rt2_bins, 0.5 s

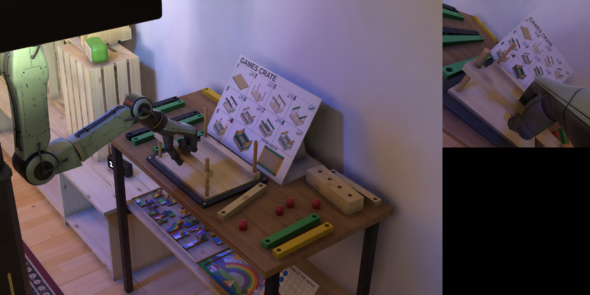R 520 -16 79, 7 -18 -98, 100 -3 7, 0, tips 21 42 147, 23 60 146, 9 54 75, -13 52 68. Base. Camera -540 -1614 1289, 51 68 -52, 80 -60 0

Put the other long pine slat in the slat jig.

0 128 128 128 128 128 128 254 128 120 129 127 133 129 128 128 128 128 128 128 128 128 128
